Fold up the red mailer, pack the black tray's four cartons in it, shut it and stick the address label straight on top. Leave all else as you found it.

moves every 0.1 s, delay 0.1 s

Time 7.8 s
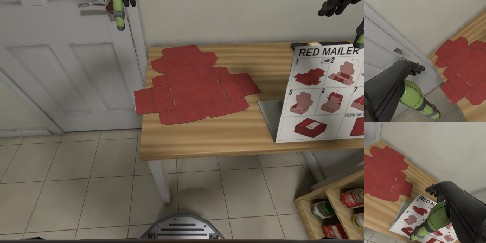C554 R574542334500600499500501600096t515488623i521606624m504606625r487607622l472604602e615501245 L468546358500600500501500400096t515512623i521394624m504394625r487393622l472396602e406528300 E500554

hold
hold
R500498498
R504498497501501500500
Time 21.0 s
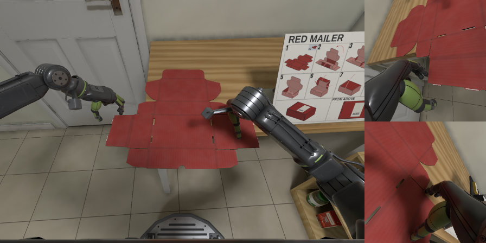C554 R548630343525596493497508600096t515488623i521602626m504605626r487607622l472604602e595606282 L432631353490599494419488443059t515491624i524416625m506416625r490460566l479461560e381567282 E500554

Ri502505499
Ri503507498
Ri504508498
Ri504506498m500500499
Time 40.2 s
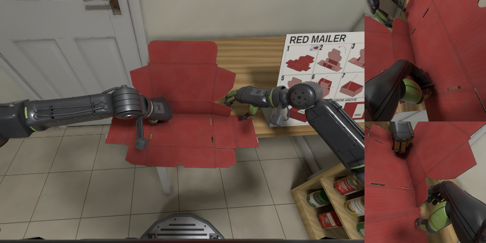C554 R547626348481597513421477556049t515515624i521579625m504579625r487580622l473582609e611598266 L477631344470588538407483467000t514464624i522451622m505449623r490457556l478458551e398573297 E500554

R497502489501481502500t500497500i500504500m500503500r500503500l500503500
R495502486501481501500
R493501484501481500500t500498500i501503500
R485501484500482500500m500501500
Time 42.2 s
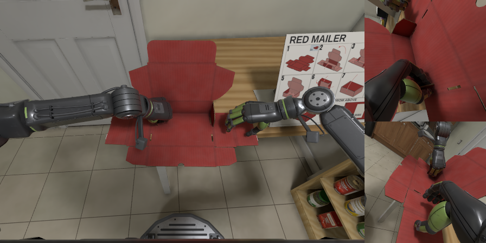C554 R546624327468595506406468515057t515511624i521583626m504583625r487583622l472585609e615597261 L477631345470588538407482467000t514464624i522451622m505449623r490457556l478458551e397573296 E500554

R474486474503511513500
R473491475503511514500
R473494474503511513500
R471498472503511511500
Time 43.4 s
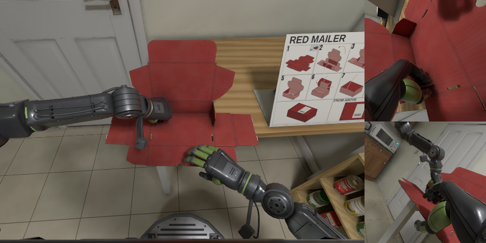C554 R509630300443571540441430541057t515511624i521583626m504583625r487583622l472585609e604611218 L477631345470588538407483467000t514464624i522451622m505449623r490457556l478458551e398573297 E500554

R484505524498500497500
R491501517
hold
R500500502
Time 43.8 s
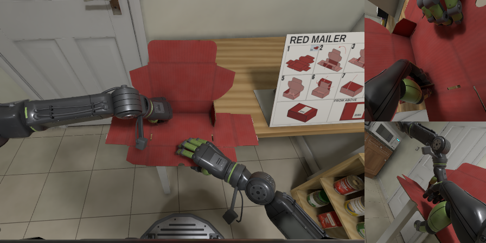C554 R504633307445574539440432542058t515510624i521583626m504583625r487583622l472585609e593620223 L477631345470588538407483467000t514464624i522451622m505449623r490457556l478458551e398573297 E500554

hold
R498498502499499499500
R492489502496496495500
R488478505494494491500t499501500e474516520
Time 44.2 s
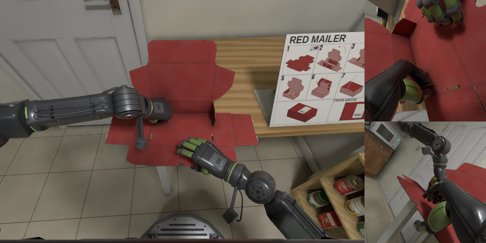C554 R503632307445575537438434542058t515509624i521583626m504583625r487583622l472585609e592621223 L477631345470588538407483467000t514464624i522451622m505449623r490457556l478458551e398573297 E500554

R491466512495496492500t499503500e476515531
R497459521497498496500e484509540
R500465533t498507501e490504548
R500477542t497507500
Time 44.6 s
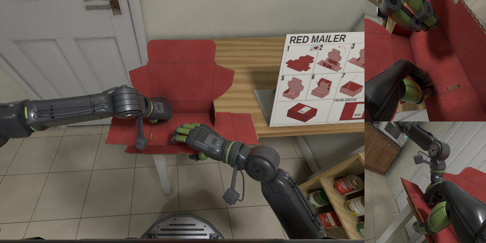C554 R501619313450581530431442543061t517507624i521583626m504583625r487583622l472585609e583626234 L477631345470588538407483467000t514464624i522451622m505449623r490457556l478458551e398573297 E500554

R500491543t497507500
R500500538t496508500
R499502524t495508500
R499501509t494509500
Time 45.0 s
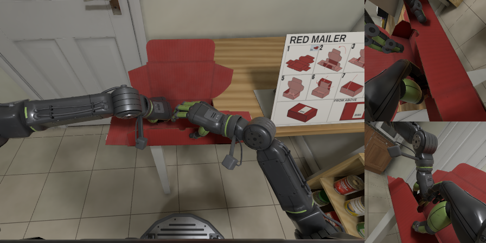C554 R501616328450582529430443543060t518508625i521583626m504583625r487583622l472585609e581625252 L477631345470587538407483467000t514464624i522451622m505449623r490457556l478458551e398573297 E500554

R499498494t494508499
R499495484t494507499
R499496479
R499499478e501503480
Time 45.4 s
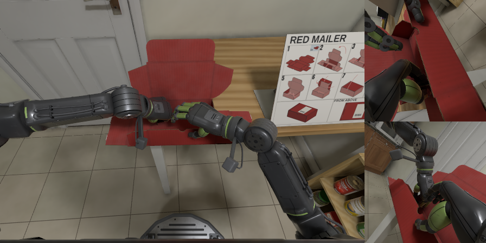C554 R501614324450582530430442543054t514514624i521583626m504583625r487583622l472585609e581625251 L477631345470587538407483467000t514464624i522451622m505449623r490457556l478458551e398573297 E500554

R499503477t498502500e500503477
R499506479t499500500
R499505488t500499500
Rt501497500
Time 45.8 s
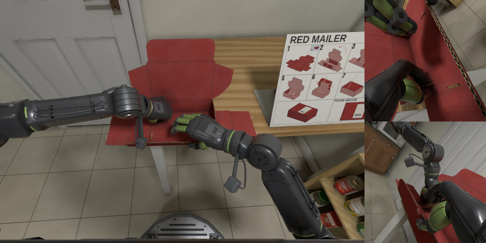C554 R501615315450582530430442543053t512515624i521583626m504583625r487583622l472585609e582626241 L477631345470587538407483467000t514464624i522451622m505449623r490457556l478458551e398573297 E500554

Rt503496500
hold
hold
hold
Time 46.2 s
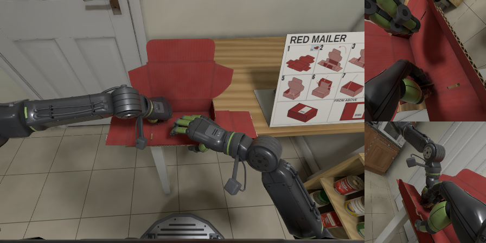C554 R501616315450582530430442542056t515511624i521583626m504583625r487583622l472585609e582626240 L477631345470588538407483467000t514464624i522451622m505449623r490457556l478458551e398573297 E500554

hold
R522491501500497500500t500498500i500501500m500501500r500502500l500501500
R544482500501493501500t500497500i500502500m500503500r500503500l501502500
R553480500501490501500e554470502
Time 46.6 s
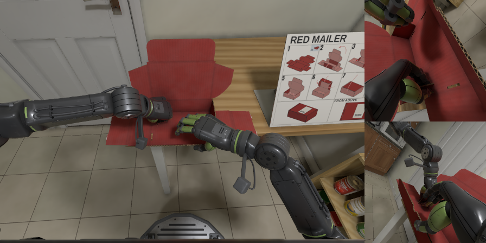C554 R508613314449581528429442540058t516510624i521584626m504583625r487584622l472586609e587625241 L477631345470588538407483467000t514464624i522450622m505449623r490457556l478458551e398573297 E500554

R552483500500489502500t499496500i500503500m500504500r500504500e544471498
R548486498500486502500l500501500e533475497
R541490497501484502500t500495500i500505500m500504500r500504500l499505499
R524500497501488502500t500497500m500503500
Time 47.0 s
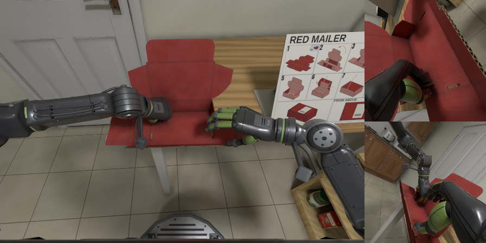C554 R529606313443580519424440525066t515506624i521587626m504588625r487588622l473588609e606613240 L477631345470587538407483467000t514464624i522451622m505449623r490457556l478458551e398573297 E500554

R507511499500494502500t500495500i500505500m500505500r500505500l500505498
R498523501
R496529506t500496500i500504500m500504500r500504500l500503499
R495524518500498498500
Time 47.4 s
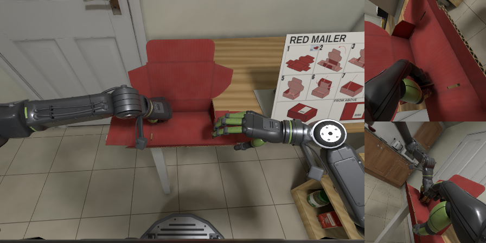C554 R532613312439578515424438519077t515501624i521593626m504593625r487593622l473592608e606612239 L477631345470587538407483467000t514464624i522451622m505449623r490457556l478458551e398573296 E500554

R493514529500496497500l499504499
R490503534499492494500
R484495533499488492500
R473492526499486490500
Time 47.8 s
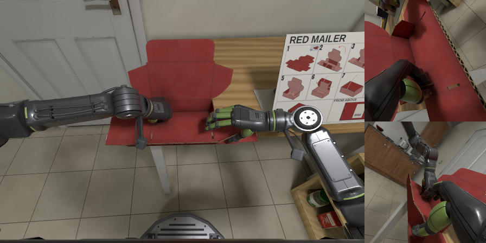C554 R529618324443582508419443512081t516498624i521595626m504594625r487595622l473594607e602614251 L477631345470587538407482467000t514464624i522451622m505449623r490457556l478458551e398573297 E500554

R463494517499487489500
R458498505500491490500t498501500
R458503494500495492500t497502500
R466508484500498495500
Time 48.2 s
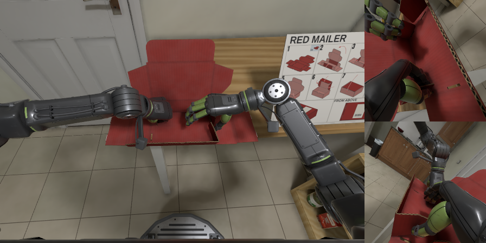C554 R514617328456590499410456498082t516497624i521595626m504594625r487595622l473594607e594610273 L477631345470588538407483467000t514464624i522451622m505449623r490457556l478458551e398573296 E500554

R476510480501499498500t499503501
R488507486
R498502497
R511494511500501501500t501502500
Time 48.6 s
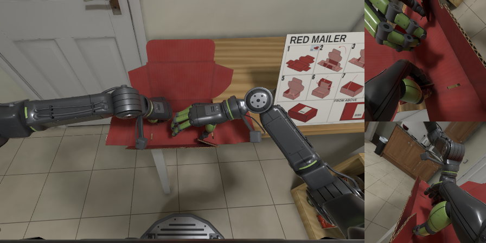C554 R505620322459591499409459496081t513499625i521595626m504594625r487595622l473594607e590613273 L477631345470588538407483467000t514464624i522451622m505449623r490457556l478458551e398573296 E500554

R522488522499501503500
R532488522500504506500
R538491517500508508500t501499500
R539493514500511510500
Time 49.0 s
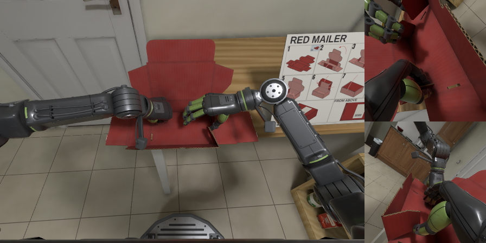C554 R516616330453588501412453500079t514501625i521595626m504594625r487595622l473594607e593610274 L477631345470588538407483467000t514464624i522451622m505449623r490457556l478458551e398573296 E500554

R535494514500512510500t501499500
R523495509495512509500t500499500
R511495503490511509500
R506495500488510509500
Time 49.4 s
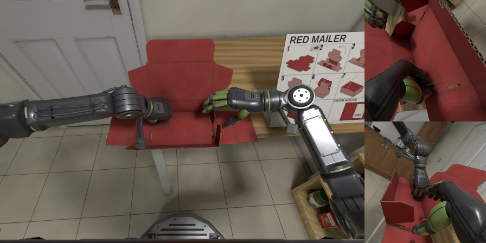C554 R529613335441581506421441518080t515499625i521595626m504594625r487595622l473595607e599611265 L477631345470587538407483467000t514464624i522451622m505449623r490457556l478458551e398573296 E500554

R505496500488509509500
R505497500487509509500
R505498499487510509500
R505498499488510509500
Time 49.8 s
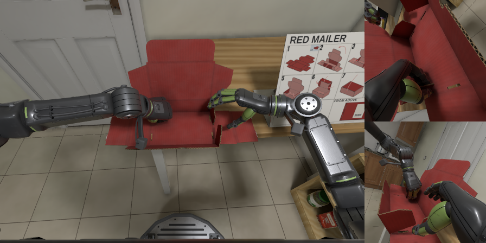C554 R531611334431572501434437541081t515499625i521595626m504594625r487595622l473595607e599613259 L477631345470588538407483467000t514464624i522451622m505449623r490457556l478458551e398573296 E500554

R505499499488510509500
R505500499488510509500
R505500499488510510500
R505500500487510510500
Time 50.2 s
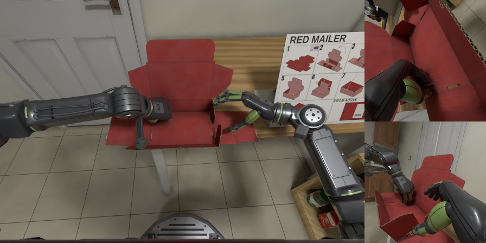C554 R533611334421562500451438562081t515499625i521595626m504594625r487595622l473595607e600615252 L477631345470587538407483467000t514464624i522451622m505449623r490457556l478458551e398573296 E500554

R504501499487509509500t500498500i500502500m500502500r501502500l500503499
R504502499488509509500
R505503499488510509500t500497500i500503500m500504500r500504500l500504498
R505503499487510509500
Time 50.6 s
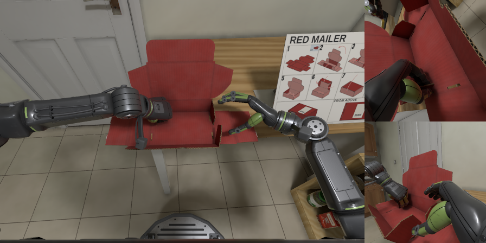C554 R535611333413549501470446579084t515497625i521597626m504596625r488597622l473597606e599617245 L477631345470587538407483467000t514464624i522451622m505449623r490457556l478458551e398573296 E500554

R505504499488510509500t500497500i500503500m500504500r500504500l500503499
R505506499488510509500r500502500
R504508498487509509500t500497500i499503500m500503500r500503500l500502499
R504509498487509509500t500498500
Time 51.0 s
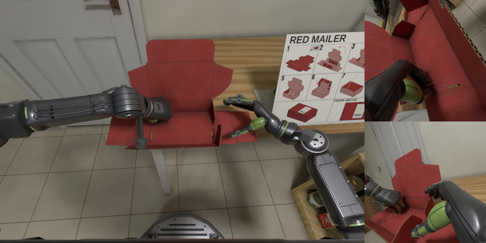C554 R538613332408538507490459591092t515493624i522601626m504601625r487601622l473599605e599618237 L477631345470587538407483467000t514464624i522451622m505449623r490457556l478458551e398573296 E500554

R504509499488510509500t500496499i500503499m500503500r500504500l499504498
R504510499488510509500
R504511499488510509500t501497499i500503499m500504500r500504500l500503499
R504511498488510509500r500502500
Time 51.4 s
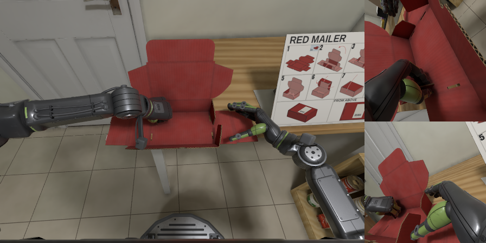C554 R540616332405526515509477597096t515490624i521601626m504604625r487605622l472603603e599617229 L477631345470587538407483467000t514464624i522451622m505449623r490457556l478458551e398573297 E500554

R503511498488509508500
R502507500492505505500t500499500
R500502501
R499500501500500500500
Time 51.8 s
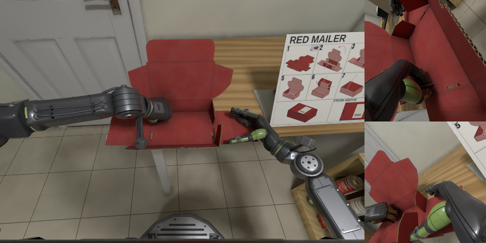C554 R542620331404519522521492598096t515488623i521605624m504606625r487607622l473603603e599616224 L477631345470587538407483467000t514464624i522451622m505449623r490457556l478458551e398573297 E500554

hold
hold
Ri500501500
Rt500497499i500505498m500502499
Rt499489495i500513493m500508495r500505497l499503498
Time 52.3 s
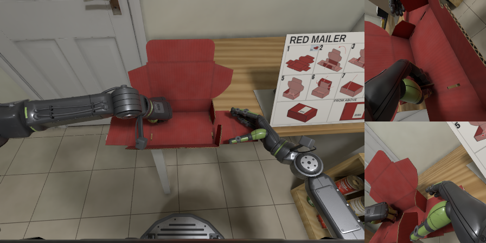C554 R542620331404519522521492598096t515488623i521606624m504606625r487607622l473603603e599616224 L477631345470587538407483467000t514464624i522451622m505449623r490457556l478458551e398573297 E500554

Rt498482490i500519488m500515491r500511493l499506496
Rt503481486i500519485m500515489r500519487l498515489
Rt503487488m500515488l498518485
Rt501493493m501510491
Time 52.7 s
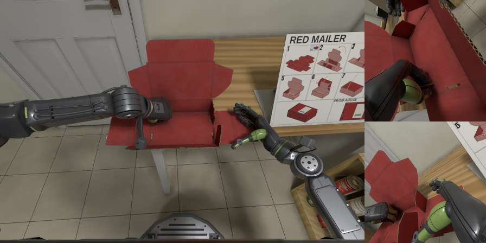C554 R542620331404519522521492598096t516468611i521627610m503622615r487622612l471613596e599616224 L477631345470587538407483467000t514464624i522451622m505449623r490457556l478458551e398573297 E500554

Rt498498497r500506494
Rt498499499l499504495
R497500501m500501500l499504495
R484505498501501498500
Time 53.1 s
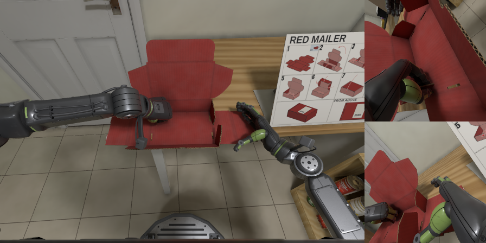C554 R542620331404519522521492597096t515464606i521630607m504630608r487630605l470622587e599616224 L477631345470587538407483467000t514464624i522451622m505449623r490457556l478458551e398573297 E500554

R471509496501501496500
R467506497
R472501501
R483498510499499504500
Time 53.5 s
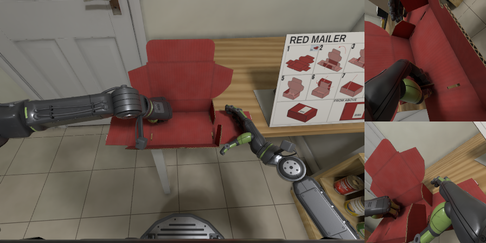C554 R530622330405522523521490597096t515464606i521630607m504631608r487631604l470624584e598617225 L477631345470587538407483467000t514464624i522451622m505449623r490457556l478458551e398573297 E500554

R494497518497499508500
R499496520496499509500
R499496520496500508500
R499497519497499507500
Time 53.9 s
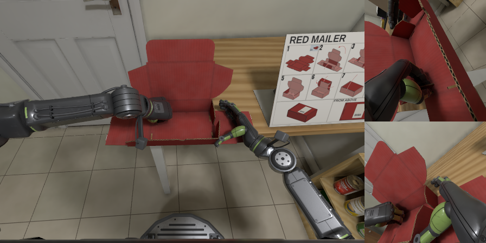C554 R528621336403512521520496598096t515463606i521630607m504631608r487631604l470624584e594620231 L477631345470587538407483467000t514464624i522451622m505449623r490457556l478458551e398573297 E500554

R498497516498499505500
R499498510
R499499504499500501500t502501500
Rt503501500
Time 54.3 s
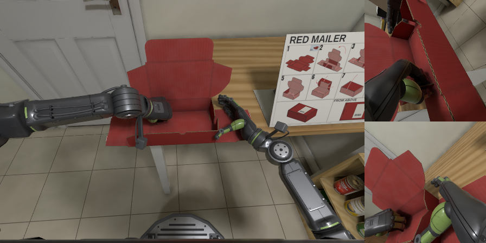C554 R528619341402507519519500598096t513463606i521630607m504631608r487631604l470624584e591622237 L476631345470587538407482467000t514464624i522451622m505449623r490457556l478458551e398573296 E500554

hold
R498500502500500499500t504501502
R496500505500496499500
R493500507500492500500t504502502
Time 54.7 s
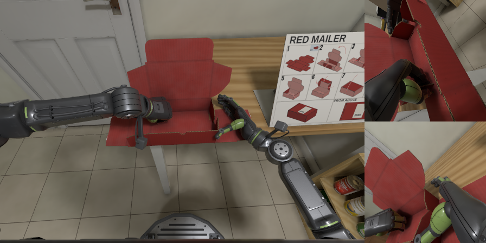C554 R527620342402507517517500599096t514463605i521630607m504631608r487631604l470624584e591622237 L476631345470587538407483467000t514464624i522451622m505449623r490457556l478458551e398573297 E500554

R491500507500490500500
R490500505500489500500
R489500503499489500500
R489500501499490499500
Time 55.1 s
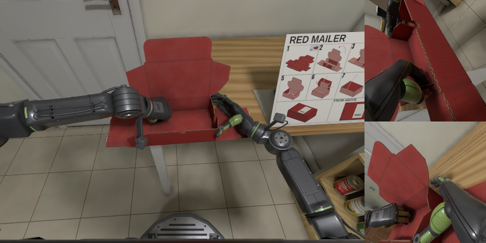C554 R524620343400506500500499600096t516463605i521630607m504631608r487631604l470624584e590622245 L476631345470587538407482467000t514464624i522451622m505449623r490457556l478458551e398573296 E500554

R491501497500494499500
R493502493500497499500
R494502489499501499500
R495502489499505500500t501503502
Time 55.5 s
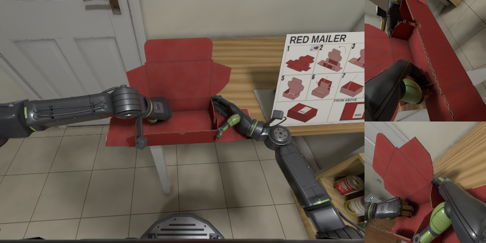C554 R522620340401507491491499600096t516463605i521630607m504631608r487631604l470624584e590622248 L476631345470587538407482467000t514465625i521452622m505449623r490457556l478458551e398573296 E500554

R496506495500505500500
R497510502500504500500
R497513503t498503503
R497515501t496504503
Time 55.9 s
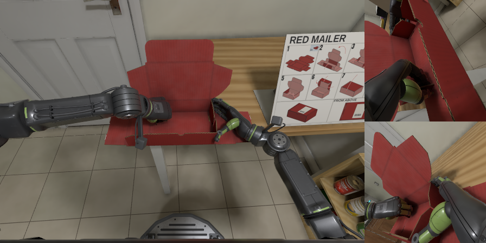C554 R522622339400506496496499600096t520462605i521630607m504631608r487631604l470624584e589623245 L476631345469587538407482467000t514465625i521452622m505449623r490457556l478458551e398573297 E500554

R497515501t494504503
Rt493504503l499501498
Rt492504503
Rt490505503l499502498
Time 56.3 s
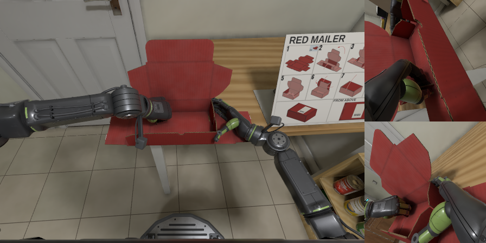C554 R522623340400509496496499600096t521463606i521630607m504631608r487631604l470624584e589623246 L476631346470587538407482467000t514465624i522451622m505449623r490457556l478458551e398573297 E500554

Rt489505503l499501499 L498512498t502488497
Rt489505503l499502497 L498508498t501496499i500500501
Rt489505503 L498504498t500501500i500499500m500499500
Rt489505503l499501498 L498502499t500503500i500497500m500496500
